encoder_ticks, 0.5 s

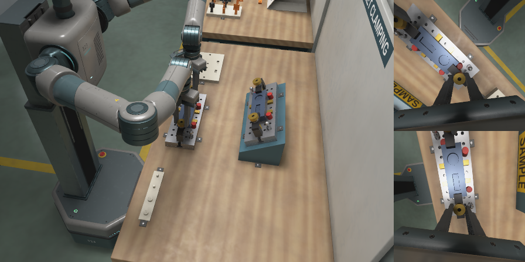R joints 98 32 -100 121 -87 82 -166, 496 -107 951, -1 0 -100, 96 -28 -1, 35. L joints 107 30 -112 121 -84 71 140, 496 109 951, 0 0 -100, -80 60 0, 34. Torso joints 700. Base. Camera 720 -1077 1936, -11 68 -72, 98 17 1
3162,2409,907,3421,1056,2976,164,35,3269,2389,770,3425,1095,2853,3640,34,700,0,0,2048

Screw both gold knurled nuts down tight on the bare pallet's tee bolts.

3167,2410,903,3423,1058,2970,351,25,3270,2389,770,3424,1099,2854,3450,0,699,0,0,2048
